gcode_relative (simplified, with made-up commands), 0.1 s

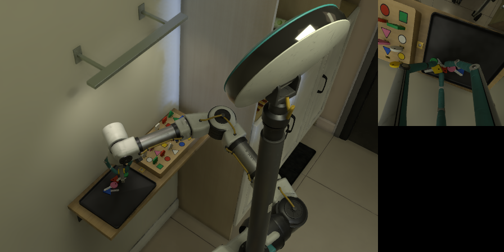R 640 62 62, 15 -9 -99, -7 99 -10, 27, tips 0 -19 200, 15 9 199, -19 13 200. Base. Camera -318 537 1514, 51 -43 -74, -62 -78 3

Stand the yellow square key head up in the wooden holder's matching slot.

G91 G1 X-11.4 Y-16.2 Z7.5 A-0.2 B-1.2 C-0.3 S12.1
